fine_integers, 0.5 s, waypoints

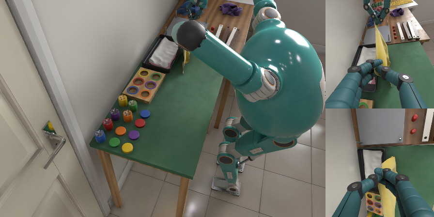R 465 -303 217, 30 1 -95, -95 0 -30, 0, tips 0 -1 144, 12 -4 144, -12 2 147. L 448 -103 203, 15 -77 -62, -97 0 -25, 0, tips 0 -2 140, 12 -2 145, -12 -3 146. Base. Camera 181 1010 1009, 21 -62 -76, -94 -33 1
46476,-30298,21727,-20572,20483,-3143,0,0,-94,14439,1151,-371,14388,-1152,176,14657,44823,-10311,20318,16528,-18635,10421,0,0,-204,14048,1152,-160,14492,-1152,-265,14582,0,0,0

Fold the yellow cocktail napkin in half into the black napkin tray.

50727,-30369,19487,-20423,20322,-3496,0,0,2788,12299,1152,-2285,13107,-1152,-2420,13046,49275,-10170,17259,16474,-18704,10480,0,0,-2321,12502,1151,1897,13257,-1151,1934,13228,-13,36,3
